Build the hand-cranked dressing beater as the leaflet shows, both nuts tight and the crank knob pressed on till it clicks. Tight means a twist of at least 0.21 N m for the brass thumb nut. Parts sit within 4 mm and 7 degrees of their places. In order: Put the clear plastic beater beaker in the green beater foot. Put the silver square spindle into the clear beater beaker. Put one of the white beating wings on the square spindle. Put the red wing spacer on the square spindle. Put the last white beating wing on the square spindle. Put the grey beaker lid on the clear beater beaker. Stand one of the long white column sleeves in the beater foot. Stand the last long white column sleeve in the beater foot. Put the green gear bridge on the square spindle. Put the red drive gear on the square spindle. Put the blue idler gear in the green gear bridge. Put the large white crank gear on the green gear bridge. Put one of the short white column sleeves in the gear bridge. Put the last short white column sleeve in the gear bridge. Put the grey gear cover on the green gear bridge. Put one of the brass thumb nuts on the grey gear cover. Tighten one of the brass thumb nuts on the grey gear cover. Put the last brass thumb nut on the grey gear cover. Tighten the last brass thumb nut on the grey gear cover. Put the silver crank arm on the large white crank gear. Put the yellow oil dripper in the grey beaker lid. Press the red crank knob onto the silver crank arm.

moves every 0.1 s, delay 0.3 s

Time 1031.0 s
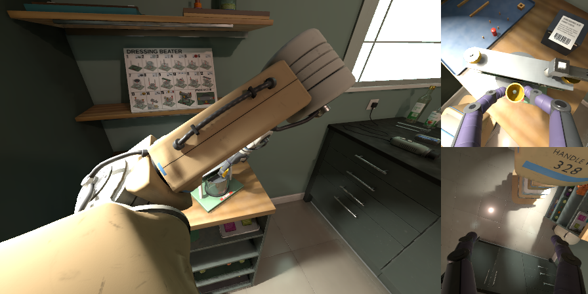C531 R577536213500600500451500587126t500426646i500574647e559476160 L504604378458586528556500583026t500523645i500480646e528509309 E561531

L498499500
hold
L499499499
hold
L499500499500500499500
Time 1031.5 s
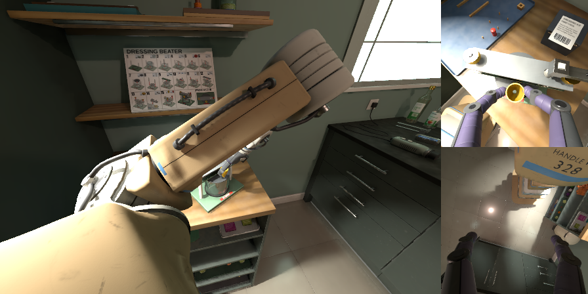C531 R577536213500600500451500587126t500426646i500574647e559476160 L504604378458586528556500583026t500523645i500480646e528510310 E561531

L497501499501500497500
L496502499501500496500
L497503499501500497500
L498503499
L499503499
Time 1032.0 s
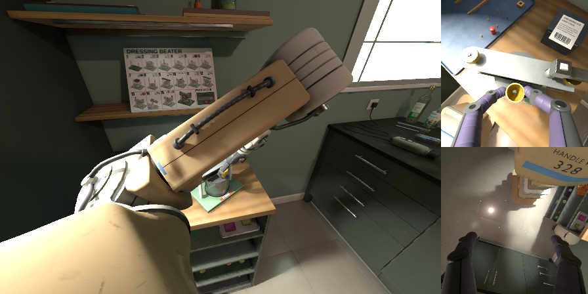C531 R577536213500600500451500587126t500426646i500574647e559476160 L503605378461588529556498583026t500523645i500480646e527509310 E561531

L499503499
L499503499
L499503499
L499503499
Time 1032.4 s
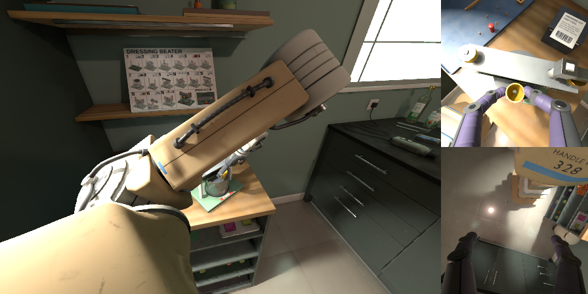C531 R577536213500600500451500587126t500426646i500574647e559476160 L503607378462588529556496583026t500523645i500480646e527510311 E561531

L499502499
hold
hold
Lt500492498i500512496
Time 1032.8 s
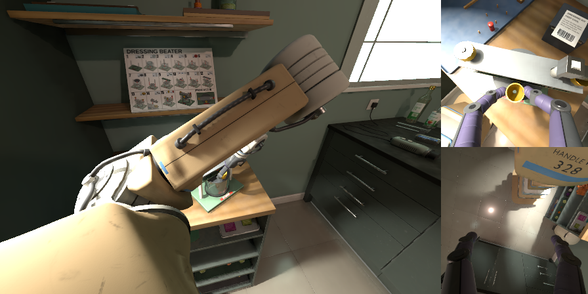C531 R577536213500600500451500587126t500426646i500574647e559476160 L503609378462588529556496583026t500523645i500480646e528511311 E561531

Lt500497499i500504499
Lt500501500i500499500
Lt500503500i500497500
Lt500504500i500497500
hold
Lt500501500i500497500
hold
Li500498500
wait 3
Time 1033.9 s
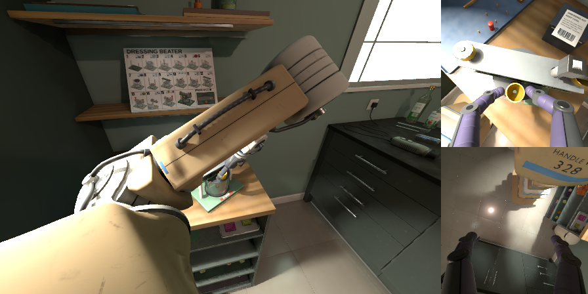C531 R577536213500600500451500587126t500426646i500574647e559476160 L503609378462588529556496583036t500527646i500474647e528511311 E561531

L499497499
L499487499
L497474500500500499500t500501500i500501500
L485465505498498498500t500497500i500506499e483476502
L471464511496497497500t500498500i500502500e476474513
L456476517495495495500t500496499i500506498e471479527
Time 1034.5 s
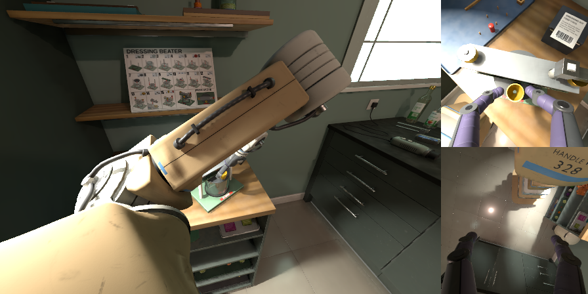C531 R577536213500600500451500587126t500426646i500574647e559476160 L503604378463588529556496583036t500527646i500474647e526508310 E561531

L445491521495494493500t500500501i500498500
L441505521494493492500t500500501
L441514519494493493500i500497501
L443520516496493493500
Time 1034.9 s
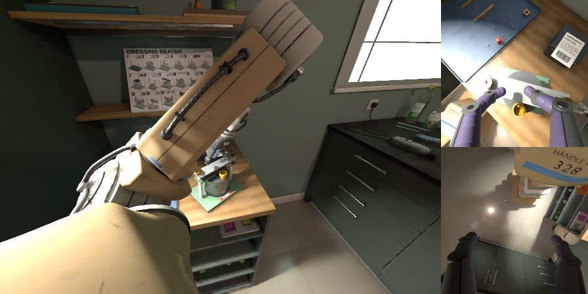C531 R577536213500600500451500587126t500426646i500574647e559476160 L486594385468592521550498586029t500524645i500479646e514498320 E561531

L446524514497493493500
L449528512497493493500e452518540
L451533510498493493500e451523536
L458537508499494494500e456528530
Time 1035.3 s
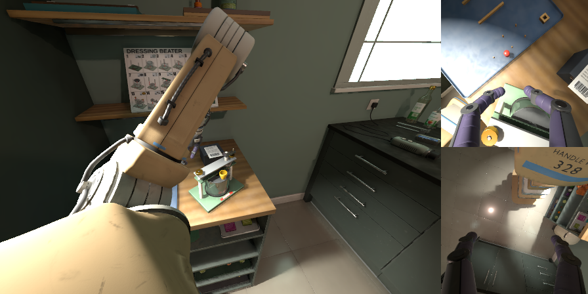C531 R577536213500600500451500587126t500426646i500574647e559476160 L461603392477597510540500591032t500525646i500476646e496502341 E561531

L466537505499496495500
L478531503500497497500
L490523501
L497511499
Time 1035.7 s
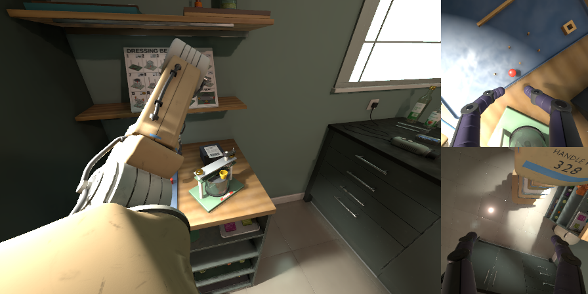C531 R577536212500600500451500587126t500426646i500574647e559476160 L443619396486599504532501595032t500525646i500476646e476512354 E561531

hold
hold
hold
L500499499
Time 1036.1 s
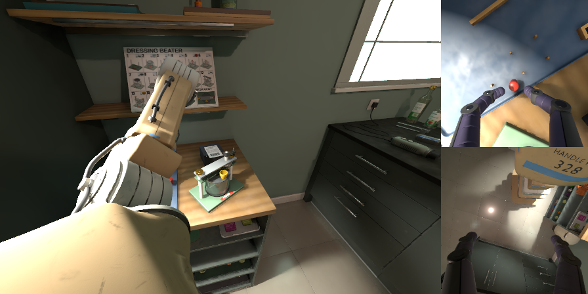C531 R577536212500600500451500587126t500426646i500574647e559476160 L441626397487599504531500595032t500525646i500475646e473518357 E561531

hold
L500503499
L499512498
L498518498
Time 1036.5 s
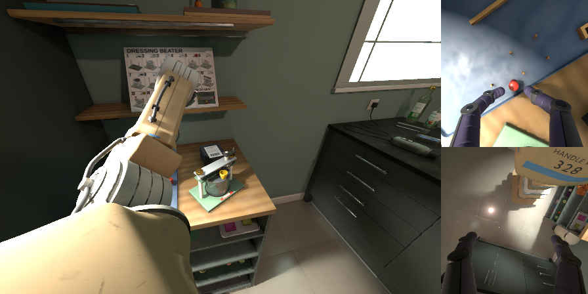C531 R577536212500600500451500587126t500426646i500574647e559476160 L441626397487599504531500595032t500525646i500475646e473518357 E561531

L499518499500500499500
L500512499
hold
hold
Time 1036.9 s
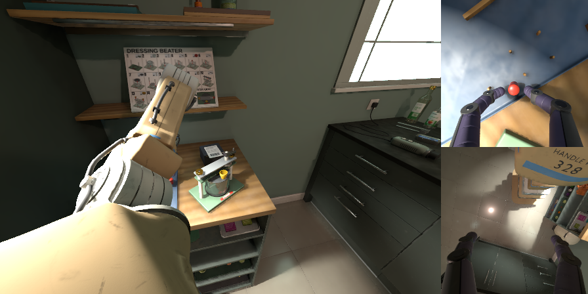C531 R577536212500600500451500587126t500426646i500574647e559476160 L440633397487599504531500595032t500525646i500475646e472523359 E561531

hold
Lt500494500i500505500
hold
Lt500494500i500505500
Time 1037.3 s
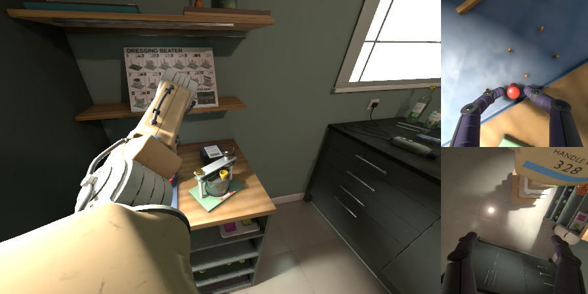C531 R577536212500600500451500587126t500426646i500574647e559476160 L441635397487599504531500595032t500525646i500475646e472524359 E561531

Lt500494500i500505500
Lt500494500i500505500
Lt500494500i500505500
Lt500491496i500514495
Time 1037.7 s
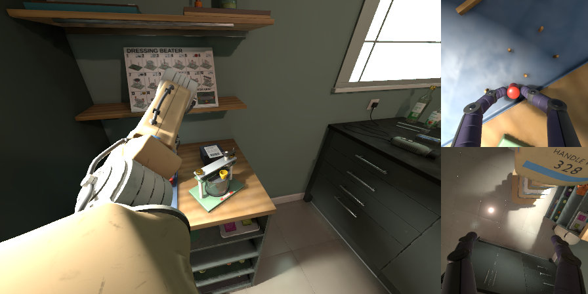C531 R577536212500600500451500587126t500426646i500574647e559476160 L441635397487599504531500595020t500517646i500481647e472524359 E561531

Lt500482491i500527487
Lt500475486i500537478
Lt500476487i500536479
Lt500475487i500537479
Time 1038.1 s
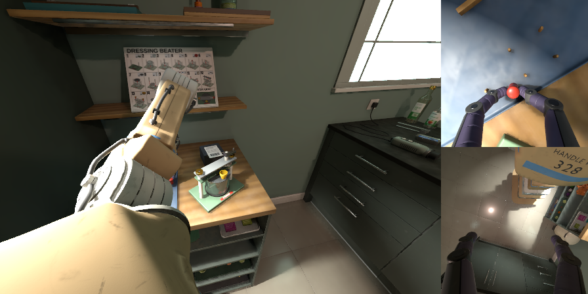C531 R577536212500600500451500587126t500426646i500574647e559476160 L441635397487599504531500595015t500514646i500482647e472524359 E561531

Lt500476487
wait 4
L500498498
hold
L500498498
hold
hold
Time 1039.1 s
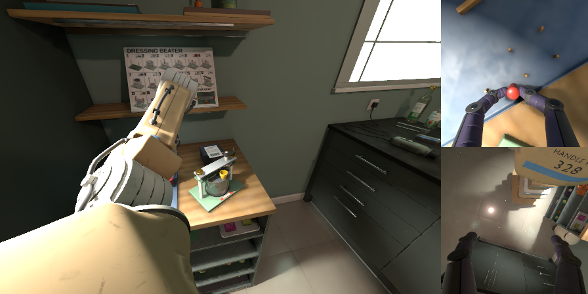C531 R577536212500600500451500587126t500426646i500574647e559476160 L441635397487599504531500595014t500514646i500483646e472524359 E561531

L502486499500501500500
L506472499500503500500
L517461499500509500500
L528455500500516500500e523468483
L539454500500521500500e527469480
